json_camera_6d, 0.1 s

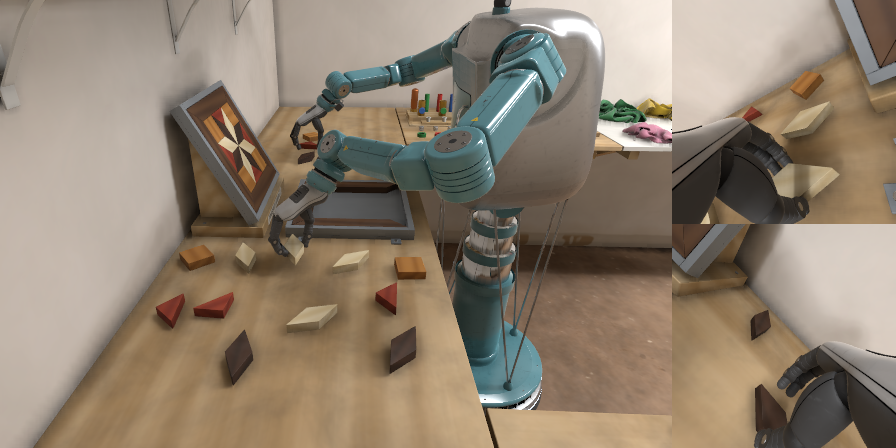R -93 -269 1491, 2 89 46, -100 2 0, 52, tips 15 13 124, 21 80 125, 4 80 126. L -90 45 936, 0 89 46, 86 -24 45, 36, tips 15 -22 124, 22 -73 125, 4 -74 125. Base. Camera 519, 0 -88 -47
{"right": {"position": [-0.093, -0.269, 1.491], "rotation": [0.010, 0.462, -0.887, -1.000, 0.018, -0.002], "gripper": 0.052, "thumb": [0.015, 0.013, 0.124], "index": [0.021, 0.080, 0.125], "middle": [0.004, 0.080, 0.126]}, "left": {"position": [-0.090, 0.045, 0.936], "rotation": [-0.514, -0.396, 0.761, 0.858, -0.241, 0.454], "gripper": 0.036, "thumb": [0.015, -0.022, 0.124], "index": [0.022, -0.073, 0.125], "middle": [0.004, -0.074, 0.125]}, "base": [0.000, 0.000, 0.000]}

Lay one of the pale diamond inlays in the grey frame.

{"right": {"position": [-0.103, -0.265, 1.514], "rotation": [-0.129, 0.466, -0.875, -0.992, -0.055, 0.117], "gripper": 0.052, "thumb": [0.015, 0.013, 0.125], "index": [0.021, 0.079, 0.125], "middle": [0.005, 0.079, 0.125]}, "left": {"position": [-0.080, 0.015, 0.944], "rotation": [-0.476, -0.406, 0.780, 0.879, -0.223, 0.421], "gripper": 0.021, "thumb": [0.016, -0.034, 0.121], "index": [0.021, -0.065, 0.123], "middle": [0.004, -0.070, 0.124]}, "base": [0.000, 0.000, 0.000]}
